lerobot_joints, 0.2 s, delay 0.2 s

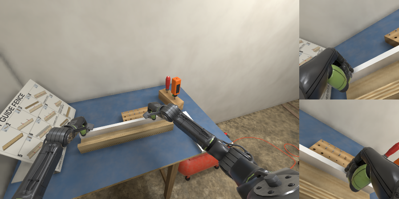R joints 24 35 -23 88 22 -48 35, 602 -296 870, 29 13 -95, 95 -16 27, 0, tips 21 44 80, 17 48 124, 6 43 74, -10 40 66, -22 39 60. L joints 41 6 -36 66 18 -46 25, 659 33 870, 22 -23 -95, -95 16 -26, 0, tips 21 -44 80, 17 -47 124, 6 -44 75, -10 -40 66, -22 -38 59. Torso joints 467. Base. Camera 93 -39 1448, 70 -35 -62, -45 -89 0
{"right_j1.pos": 24.4, "right_j2.pos": 35.4, "right_j3.pos": -23.2, "right_j4.pos": 88.4, "right_j5.pos": 22.1, "right_j6.pos": -48.0, "right_j7.pos": 35.4, "right_grip.pos": 0, "right_thumb_x.pos": 21.0, "right_thumb_y.pos": 44.1, "right_thumb_z.pos": 80.4, "right_index_x.pos": 17.5, "right_index_y.pos": 47.6, "right_index_z.pos": 124.5, "right_middle_x.pos": 5.7, "right_middle_y.pos": 43.4, "right_middle_z.pos": 74.0, "right_ring_x.pos": -10.4, "right_ring_y.pos": 39.9, "right_ring_z.pos": 66.4, "right_little_x.pos": -22.2, "right_little_y.pos": 38.9, "right_little_z.pos": 60.2, "left_j1.pos": 41.5, "left_j2.pos": 6.5, "left_j3.pos": -35.5, "left_j4.pos": 66.1, "left_j5.pos": 17.7, "left_j6.pos": -46.1, "left_j7.pos": 25.1, "left_grip.pos": 0, "left_thumb_x.pos": 21.2, "left_thumb_y.pos": -44.3, "left_thumb_z.pos": 80.4, "left_index_x.pos": 17.3, "left_index_y.pos": -46.9, "left_index_z.pos": 124.2, "left_middle_x.pos": 6.1, "left_middle_y.pos": -43.6, "left_middle_z.pos": 74.7, "left_ring_x.pos": -9.8, "left_ring_y.pos": -40.2, "left_ring_z.pos": 66.4, "left_little_x.pos": -22.3, "left_little_y.pos": -38.5, "left_little_z.pos": 59.4, "t1.pos": 467.1, "forward.pos": 0.0, "left.pos": 0.0, "turn_left.pos": 0.0}

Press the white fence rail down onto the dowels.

{"right_j1.pos": 24.3, "right_j2.pos": 34.4, "right_j3.pos": -24.0, "right_j4.pos": 85.7, "right_j5.pos": 21.9, "right_j6.pos": -46.7, "right_j7.pos": 34.8, "right_grip.pos": 0, "right_thumb_x.pos": 21.0, "right_thumb_y.pos": 43.8, "right_thumb_z.pos": 79.9, "right_index_x.pos": 17.4, "right_index_y.pos": 48.4, "right_index_z.pos": 124.8, "right_middle_x.pos": 5.7, "right_middle_y.pos": 43.4, "right_middle_z.pos": 73.9, "right_ring_x.pos": -10.4, "right_ring_y.pos": 39.9, "right_ring_z.pos": 66.3, "right_little_x.pos": -22.1, "right_little_y.pos": 38.9, "right_little_z.pos": 60.1, "left_j1.pos": 41.4, "left_j2.pos": 5.6, "left_j3.pos": -36.0, "left_j4.pos": 62.2, "left_j5.pos": 18.0, "left_j6.pos": -44.1, "left_j7.pos": 24.5, "left_grip.pos": 0, "left_thumb_x.pos": 21.7, "left_thumb_y.pos": -44.4, "left_thumb_z.pos": 80.0, "left_index_x.pos": 17.3, "left_index_y.pos": -49.1, "left_index_z.pos": 124.7, "left_middle_x.pos": 6.1, "left_middle_y.pos": -43.0, "left_middle_z.pos": 74.9, "left_ring_x.pos": -9.9, "left_ring_y.pos": -40.3, "left_ring_z.pos": 66.7, "left_little_x.pos": -21.8, "left_little_y.pos": -38.4, "left_little_z.pos": 60.1, "t1.pos": 466.1, "forward.pos": 0.0, "left.pos": 0.0, "turn_left.pos": 0.0}
